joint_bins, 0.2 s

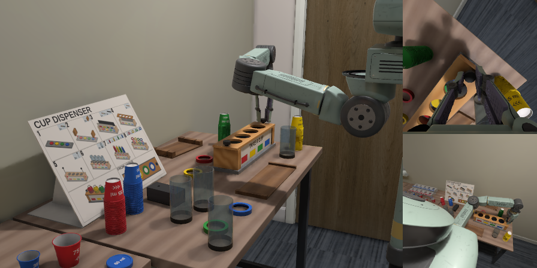R joints 4 102 87 80 79 94 -32, 638 -418 118, 0 0 -100, -81 -59 0, 23. Torso joints 617. Base. Camera 124 1189 507, 42 -87 -26, -90 -44 -1

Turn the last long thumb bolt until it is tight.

129 125 125 127 132 132 218 29 128 128 128 128
